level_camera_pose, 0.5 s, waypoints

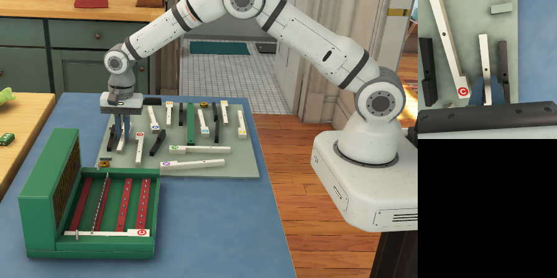R -211 662 1252, 0 100 -1, -100 0 0, 11. Camera 1571, 2 47 88, 100 -5 0
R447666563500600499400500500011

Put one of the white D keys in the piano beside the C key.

R448653561500600499400500504000
